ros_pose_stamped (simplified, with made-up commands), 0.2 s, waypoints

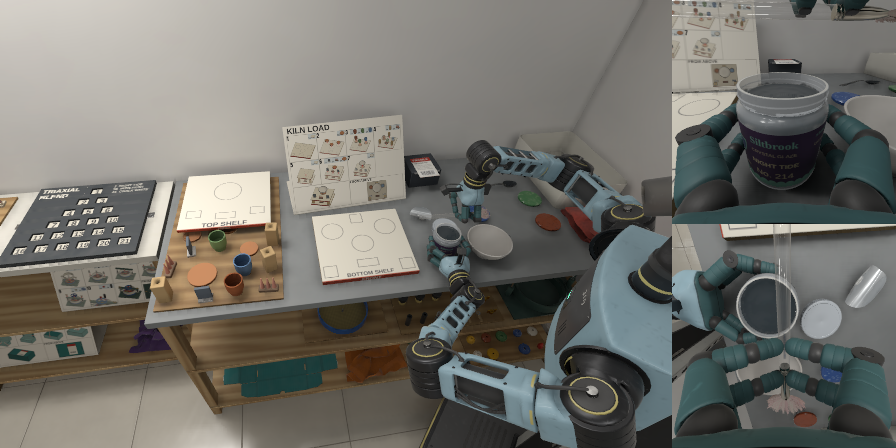R 426 -265 140, 0 0 -100, 65 -76 0, 0, tips 19 -8 107, 19 9 108, -19 9 107, -19 -8 107. L 435 -224 52, 59 -80 -9, -80 -59 0, 77, tips 19 45 131, 19 -48 131, -19 -48 131, -19 45 131. Base. Camera 302 613 918, 38 -58 -72, -83 -56 2
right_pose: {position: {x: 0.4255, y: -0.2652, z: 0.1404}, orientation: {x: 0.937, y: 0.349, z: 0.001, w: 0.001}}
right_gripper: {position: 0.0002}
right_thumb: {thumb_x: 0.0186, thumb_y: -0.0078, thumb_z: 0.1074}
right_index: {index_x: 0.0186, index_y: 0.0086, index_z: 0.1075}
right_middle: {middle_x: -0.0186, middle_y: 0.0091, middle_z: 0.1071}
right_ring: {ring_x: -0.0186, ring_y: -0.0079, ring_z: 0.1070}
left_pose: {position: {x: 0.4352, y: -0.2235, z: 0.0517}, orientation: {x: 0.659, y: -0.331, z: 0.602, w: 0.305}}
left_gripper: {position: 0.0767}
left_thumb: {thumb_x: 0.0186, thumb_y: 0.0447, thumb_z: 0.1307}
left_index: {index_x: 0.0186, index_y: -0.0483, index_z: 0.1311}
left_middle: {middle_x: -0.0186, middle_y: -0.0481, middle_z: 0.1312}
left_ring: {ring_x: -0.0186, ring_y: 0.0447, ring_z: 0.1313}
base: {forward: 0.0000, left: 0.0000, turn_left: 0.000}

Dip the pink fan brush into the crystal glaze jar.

right_pose: {position: {x: 0.4174, y: -0.2471, z: 0.1360}, orientation: {x: 0.937, y: 0.349, z: 0.000, w: -0.003}}
right_gripper: {position: 0.0000}
right_thumb: {thumb_x: 0.0186, thumb_y: -0.0003, thumb_z: 0.1019}
right_index: {index_x: 0.0186, index_y: -0.0044, index_z: 0.0965}
right_middle: {middle_x: -0.0186, middle_y: -0.0028, middle_z: 0.0971}
right_ring: {ring_x: -0.0186, ring_y: 0.0041, ring_z: 0.0970}
left_pose: {position: {x: 0.4355, y: -0.2239, z: 0.0516}, orientation: {x: 0.659, y: -0.331, z: 0.602, w: 0.306}}
left_gripper: {position: 0.0620}
left_thumb: {thumb_x: 0.0186, thumb_y: 0.0179, thumb_z: 0.1270}
left_index: {index_x: 0.0186, index_y: -0.0053, index_z: 0.1230}
left_middle: {middle_x: -0.0186, middle_y: -0.0060, middle_z: 0.1232}
left_ring: {ring_x: -0.0186, ring_y: 0.0039, ring_z: 0.1224}
base: {forward: -0.0001, left: 0.0001, turn_left: 0.000}
